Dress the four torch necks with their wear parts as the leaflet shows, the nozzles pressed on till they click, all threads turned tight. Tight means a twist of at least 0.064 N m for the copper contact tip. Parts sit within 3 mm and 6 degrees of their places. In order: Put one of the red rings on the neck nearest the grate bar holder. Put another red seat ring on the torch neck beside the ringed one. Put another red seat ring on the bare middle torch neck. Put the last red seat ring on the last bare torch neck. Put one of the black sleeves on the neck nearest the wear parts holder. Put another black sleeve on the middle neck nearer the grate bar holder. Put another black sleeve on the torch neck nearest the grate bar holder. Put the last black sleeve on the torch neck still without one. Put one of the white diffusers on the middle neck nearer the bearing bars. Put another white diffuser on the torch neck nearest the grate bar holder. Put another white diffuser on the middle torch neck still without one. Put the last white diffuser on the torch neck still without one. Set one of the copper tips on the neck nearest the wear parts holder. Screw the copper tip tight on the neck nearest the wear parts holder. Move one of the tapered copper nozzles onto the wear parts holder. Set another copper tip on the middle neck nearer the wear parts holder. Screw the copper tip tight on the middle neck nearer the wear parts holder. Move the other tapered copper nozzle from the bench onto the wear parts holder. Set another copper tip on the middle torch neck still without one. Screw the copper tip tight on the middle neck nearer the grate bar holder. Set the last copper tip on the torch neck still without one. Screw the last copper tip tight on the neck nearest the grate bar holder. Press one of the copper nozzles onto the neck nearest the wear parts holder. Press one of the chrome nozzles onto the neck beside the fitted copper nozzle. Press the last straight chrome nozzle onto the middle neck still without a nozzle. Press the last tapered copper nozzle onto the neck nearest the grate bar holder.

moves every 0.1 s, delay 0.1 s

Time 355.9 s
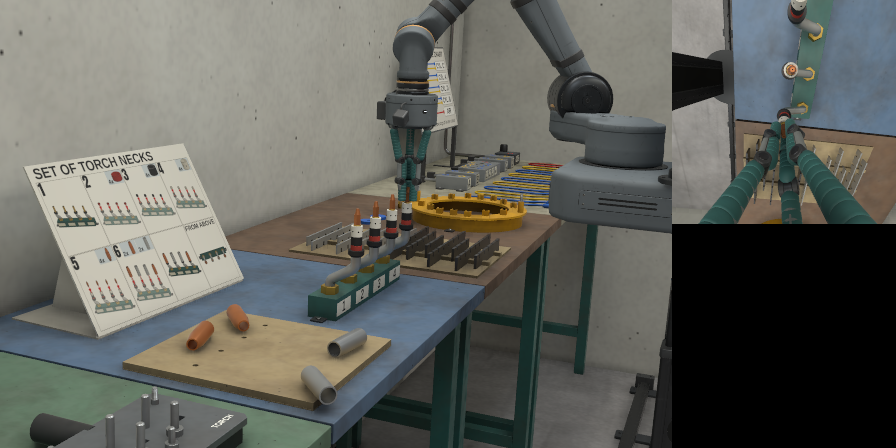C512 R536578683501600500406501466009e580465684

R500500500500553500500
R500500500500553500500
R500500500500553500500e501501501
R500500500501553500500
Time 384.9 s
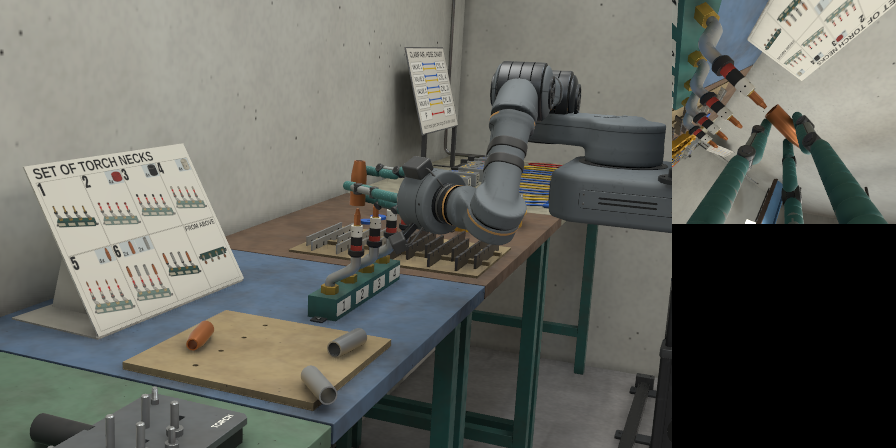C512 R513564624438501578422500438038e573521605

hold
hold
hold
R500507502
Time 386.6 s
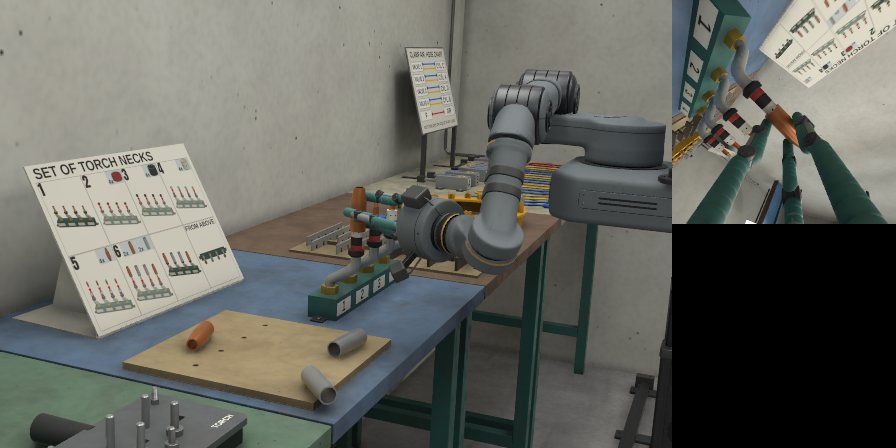C512 R514576625438502578422502438038e573530603

R500516499e501515502
R501515500
R501514500
R500513500
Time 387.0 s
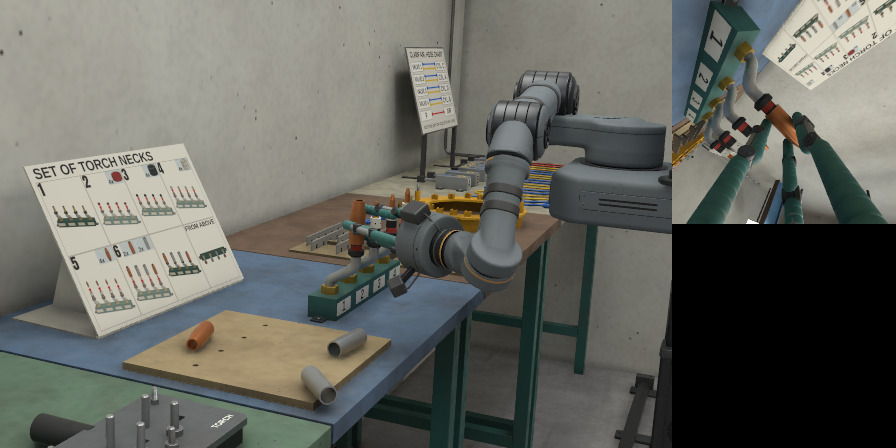C512 R513582625438500578422501438038e572537603

R501512500
hold
hold
hold
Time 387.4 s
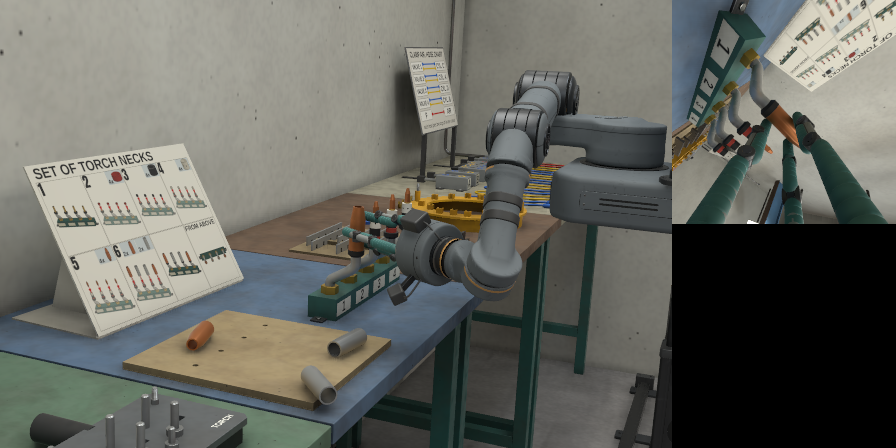C512 R513584625437500578422501437039e572539603

hold
R500503499
R500501499
R501499499
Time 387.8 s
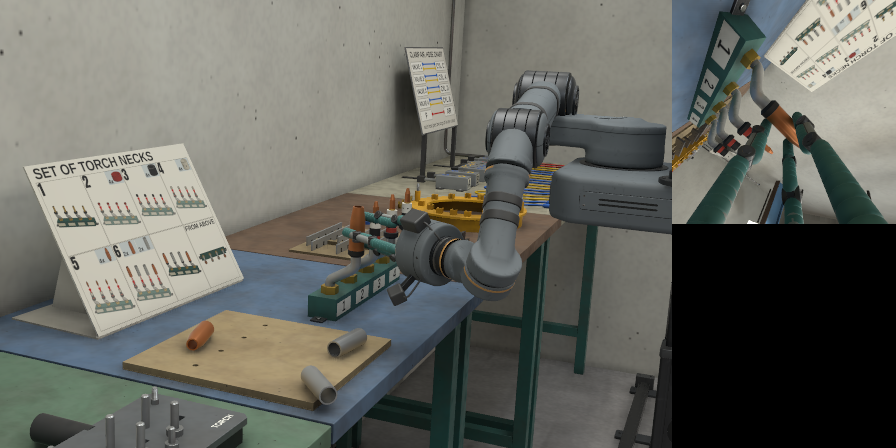C512 R513585625438500578422501438038e572539603

R501498499
hold
hold
R501498499
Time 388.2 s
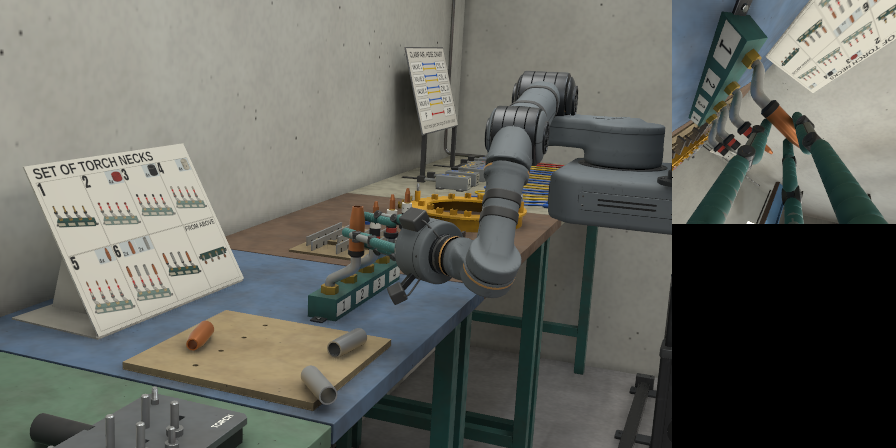C512 R513585625438502578422502438038e572538603

hold
hold
R501499499
R501500499500500500517
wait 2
R500501501
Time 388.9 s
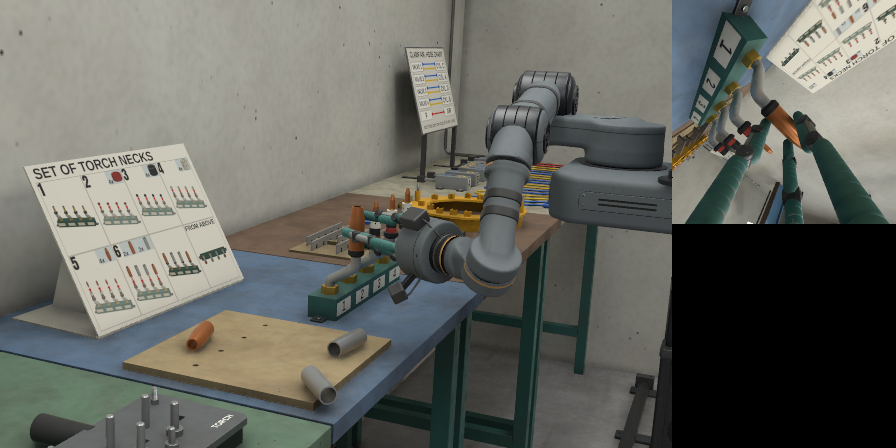C512 R514584625438502578422502438045e572538603

hold
hold
hold
hold
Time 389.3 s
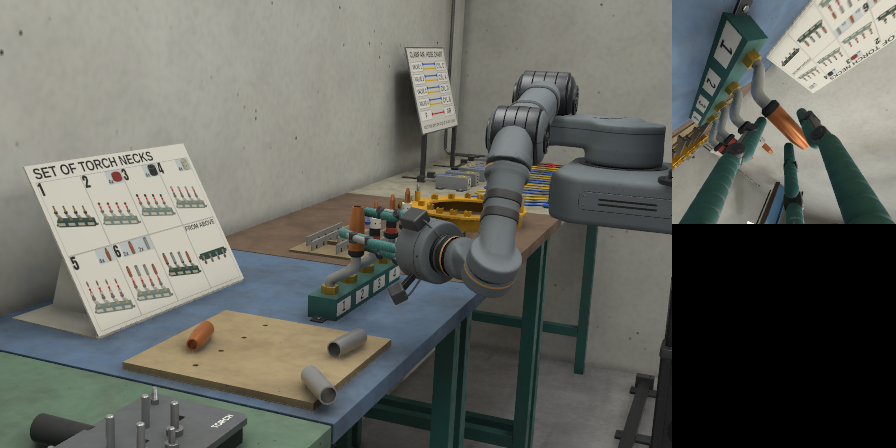C512 R514585625438502578422502438055e572538603

R504497495
R509493490
R512489484499500496500
R512489481498499491500
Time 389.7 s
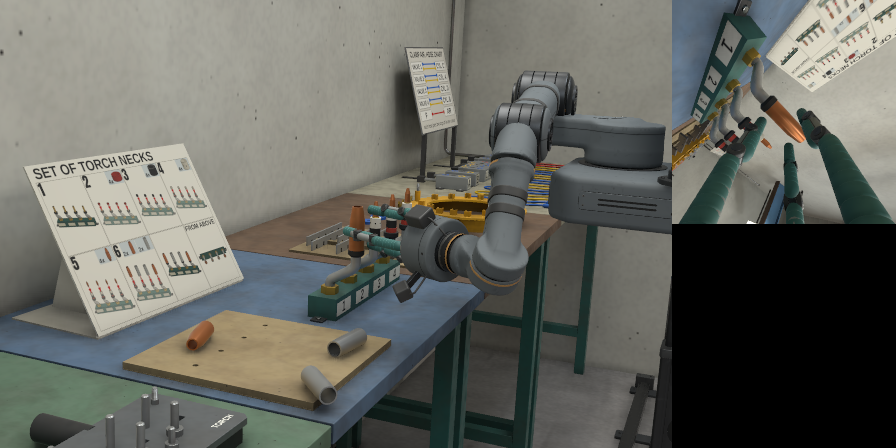C512 R516583622438503578422503438055e573537602

R507493481496499486500
R501499483495499483500
R496502483495498483500
R495503482495498483500
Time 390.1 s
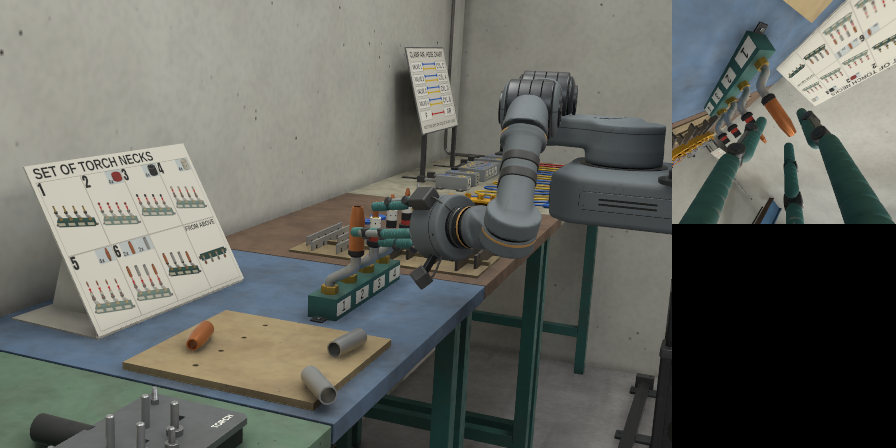C512 R518580614439521576425515436055e576527600

R496503482495497482500
R496504483495496482500
R495505484494495483500
R495506483494495483500
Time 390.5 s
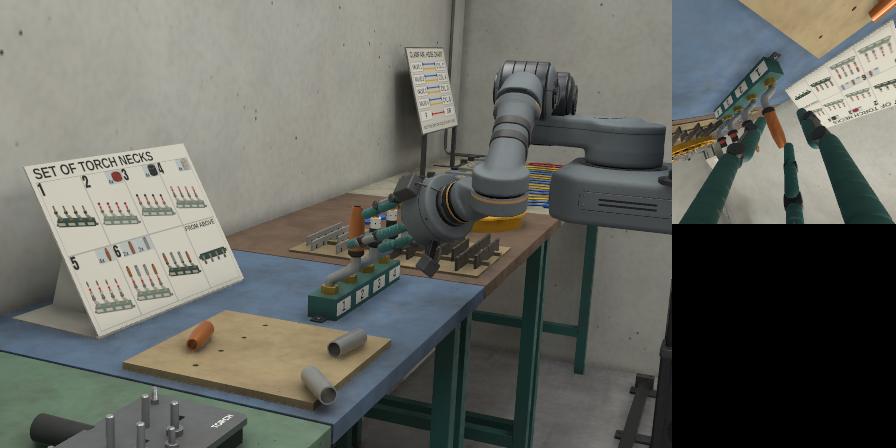C512 R516582606444543571434529430055e574520601

R496507483494495483500
R497507482494494484500
R496508483493493484500
R496508484493492484500e492494509
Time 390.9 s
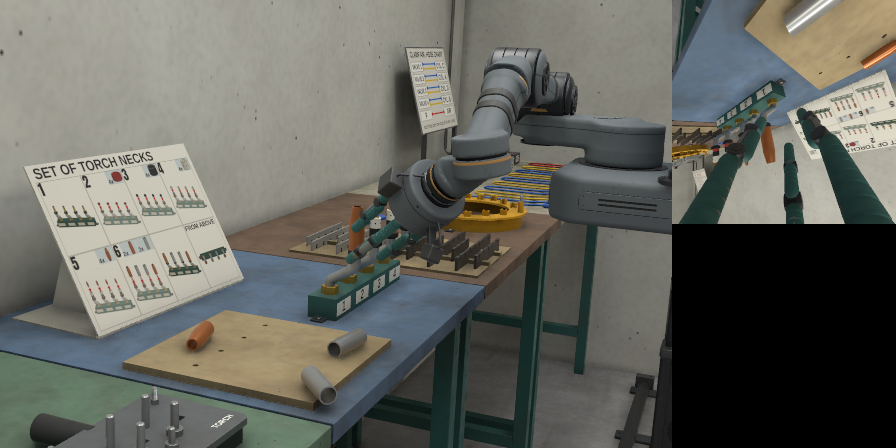C512 R514585598451562561449537422055e570515603

R496509485493492485500
R497510484493492485500
R497510484492492485500
R497511484492492485500
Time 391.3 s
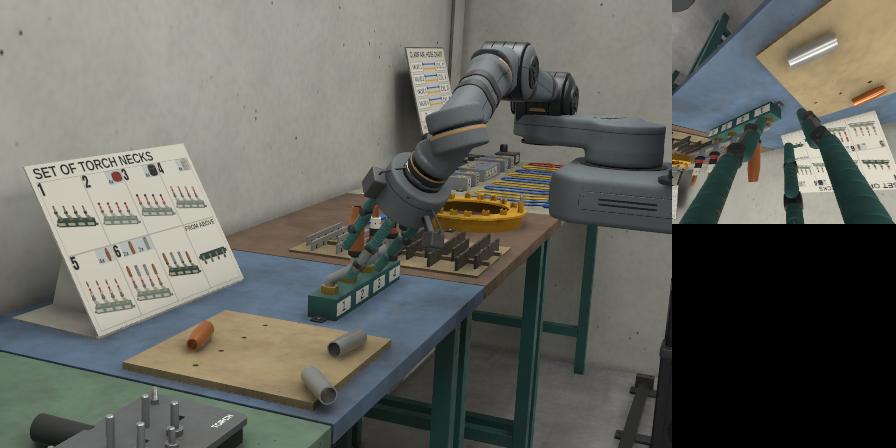C512 R513589591461578549468538413055e566513606

R497511486492491486500
R497512485491490486500
R497512486490490487500
R498513486490490487500
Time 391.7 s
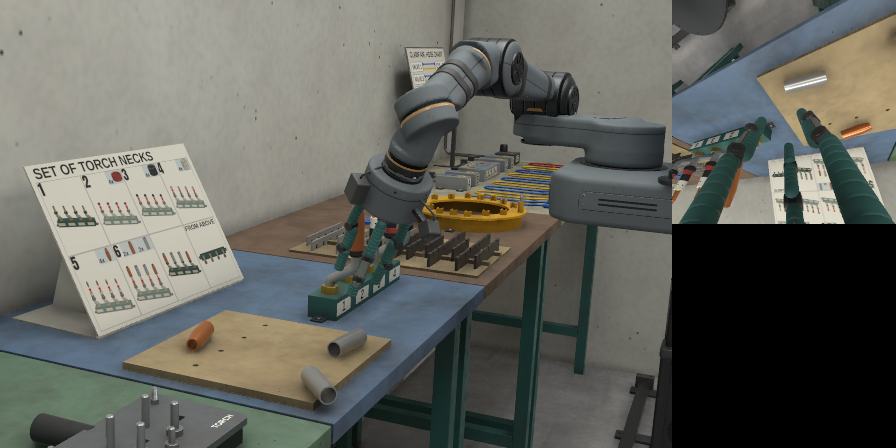C512 R511594584474591533488531406055e561512608

R498513487490490487500
R498513487490490488500
R498514488490490488500
R498513488490490489500
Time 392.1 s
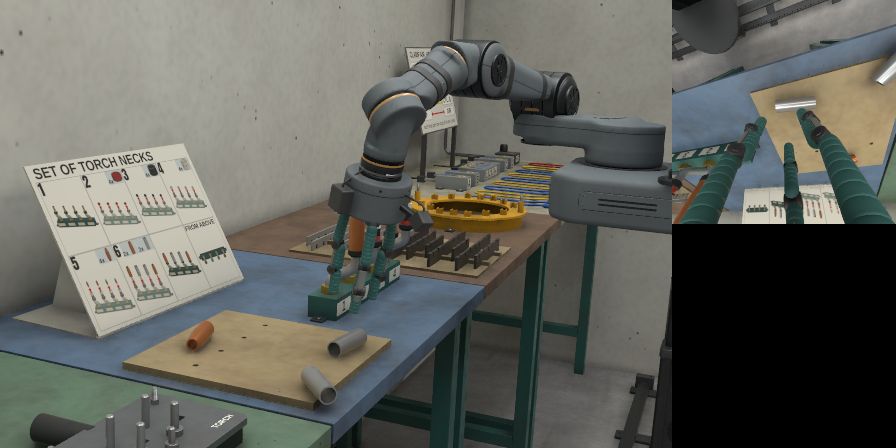C512 R510600578487598516507517402055e555513612

R498511490490491491500
R499509492492493493500
R500506495494496496500
R500504496496494498500e497506504
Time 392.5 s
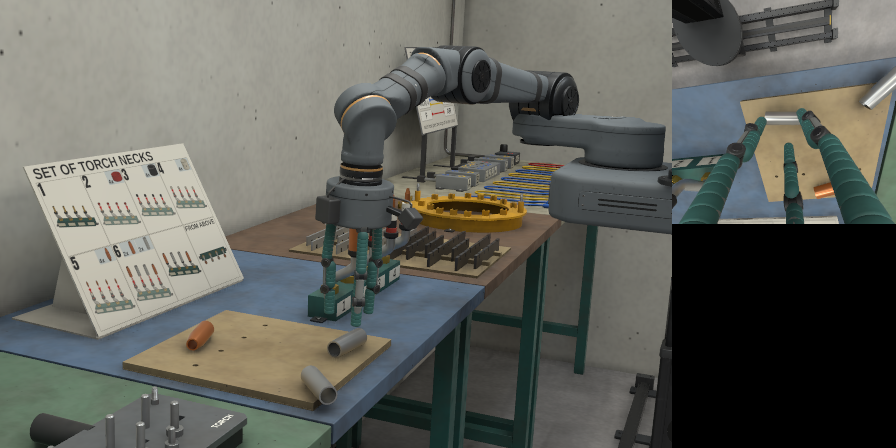C512 R509604574498600503520503402055e549515615

R500502499499478499500e499503502
R500500500500461499500
R500500500500453499500
R501501500500451500500
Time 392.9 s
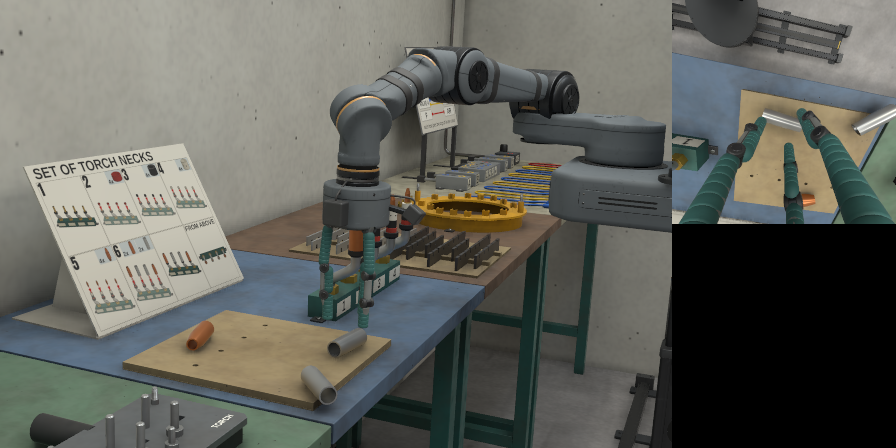C512 R509605574500600500558500418055e548516616

R500500500500451500500
R501500500501452500500e499497497
R500500500501452500500
R500500500501452500500
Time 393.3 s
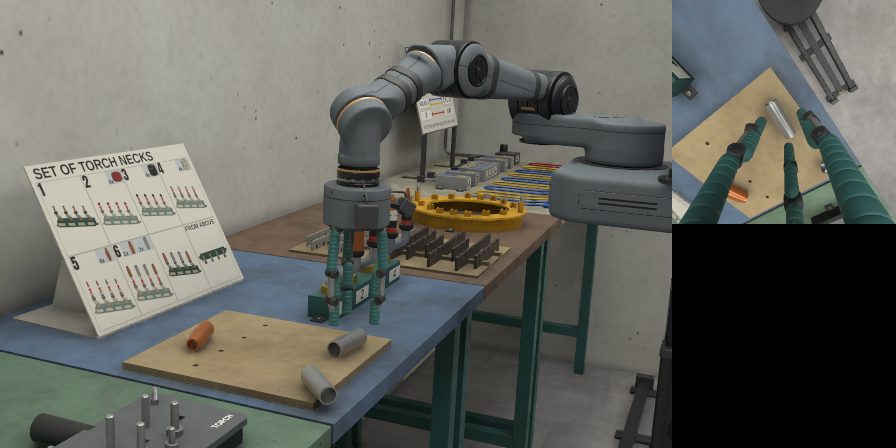C512 R510605574500600500598500479055e547513615

R499499500500452500500
R500500500500455500500
R500500501501472500500
hold
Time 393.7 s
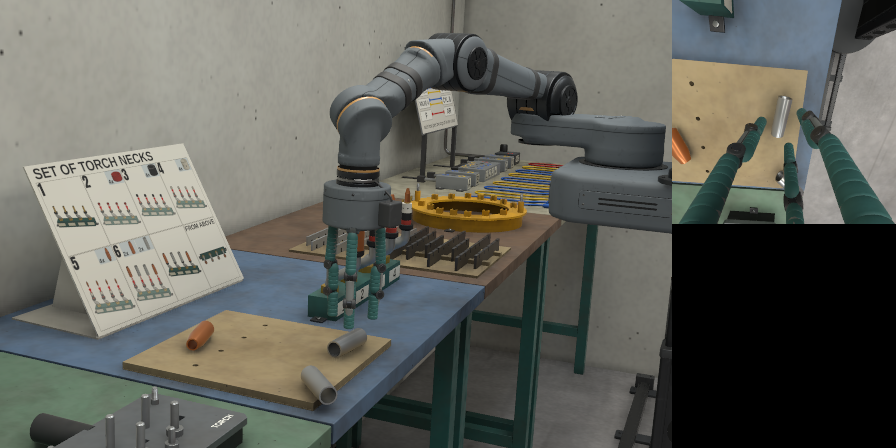C512 R509605574500600500589500545055e547510615

R500500500500499500500
hold
hold
R502508500
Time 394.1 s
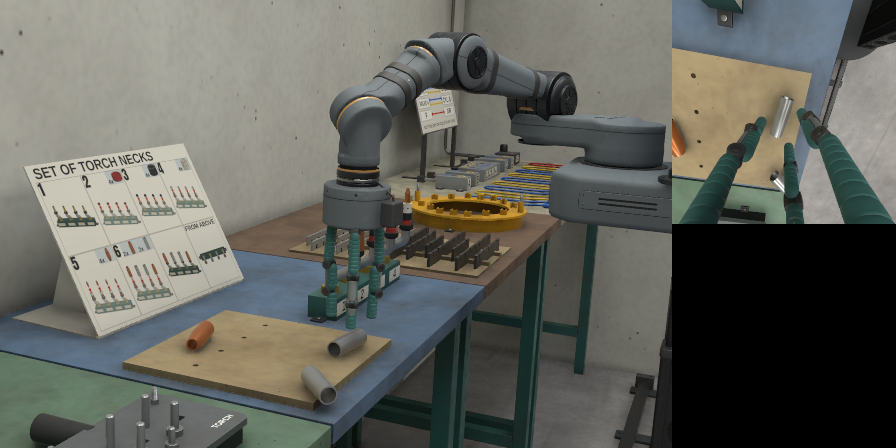C512 R509605574500600500588500548056e547510615

R502516501e500513500
R502522501e500517500
R500523501500499500500
R500519499
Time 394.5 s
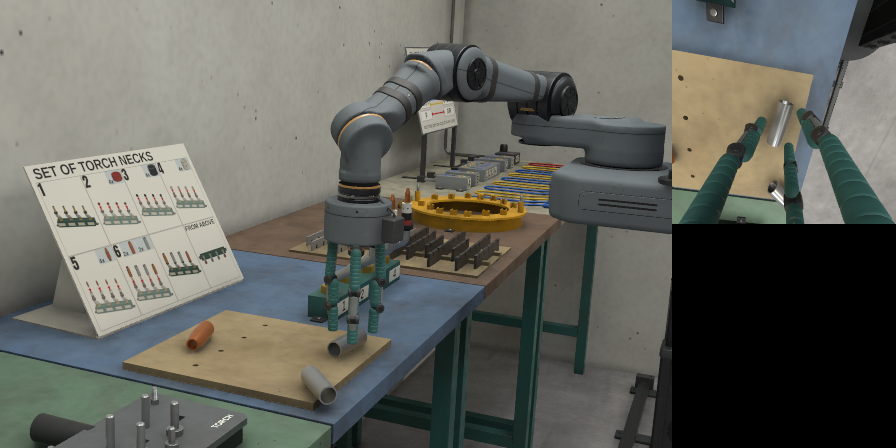C512 R510612574500600500588500548055e547515615

R500513499
hold
hold
R500500501
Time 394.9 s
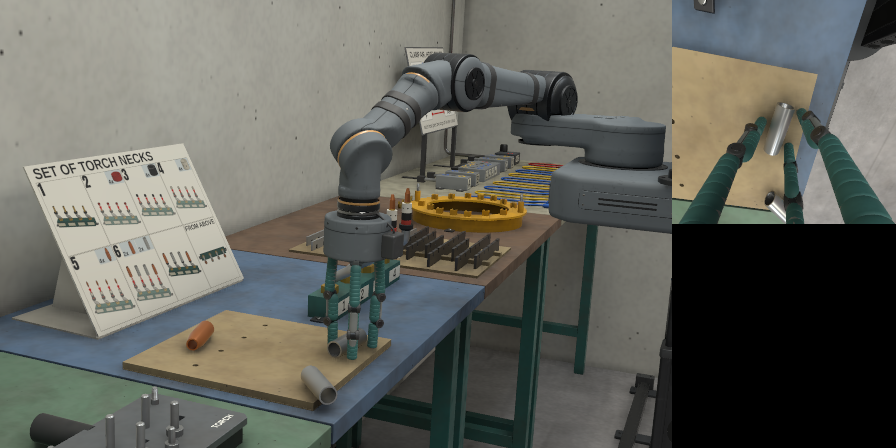C512 R510617574500600500587500549055e546518614

hold
hold
hold
R500500500500500500460
R500500500500500500460
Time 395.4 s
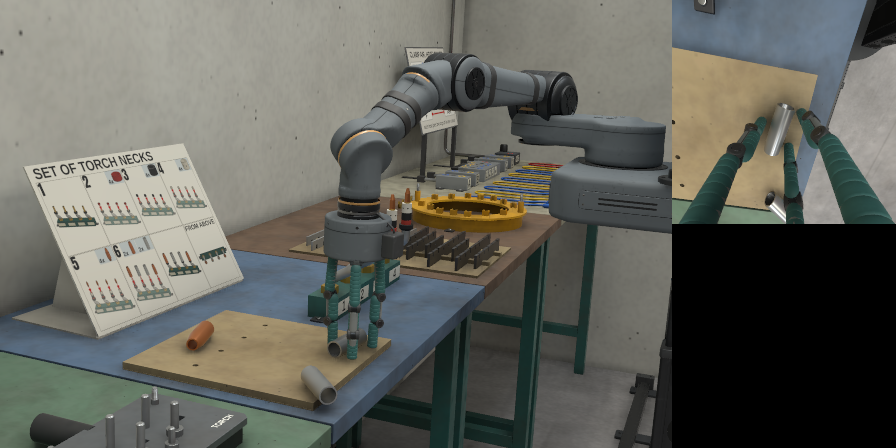C512 R510617574500600500587500549055e546518614

R500500500500500500460
R500500500500500500460
R500500500500500500460
R500500500500500500490
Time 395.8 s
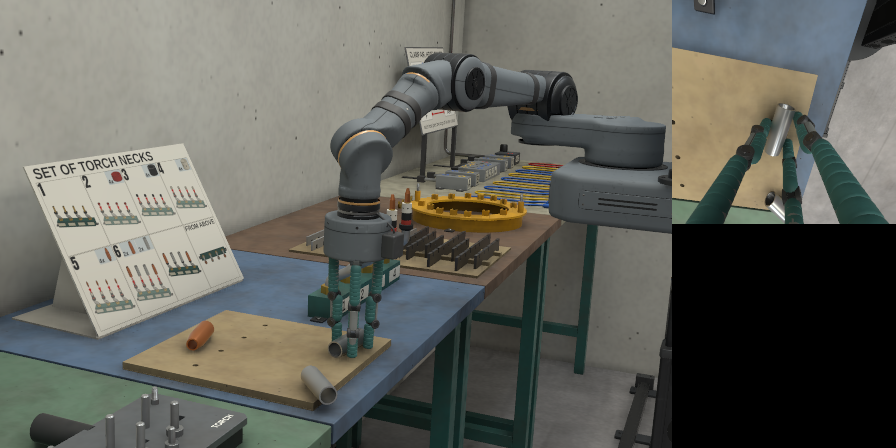C512 R510617574500600500587500549040e546518614

R500500500500500500490
R500500500500500500490
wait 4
R500492500
R500483500500501500500
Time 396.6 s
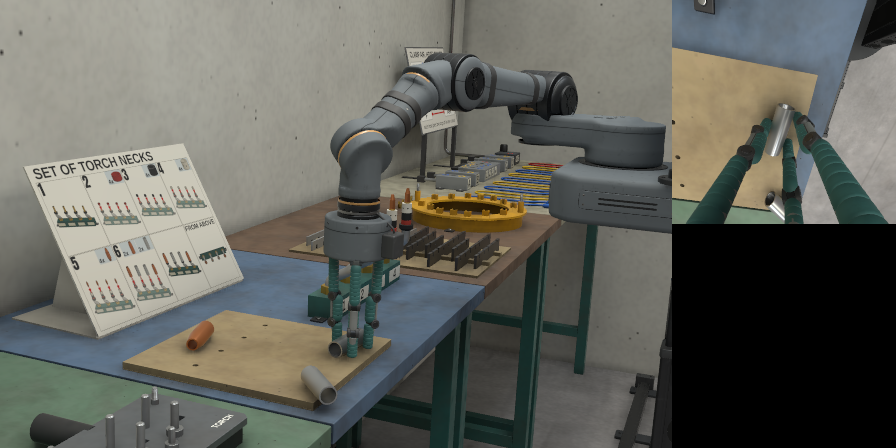C512 R510617574500600500587500549039e546518614

R500474501502504502500
R500469502505508504500
R500469503507511506500
R500472504508513508500
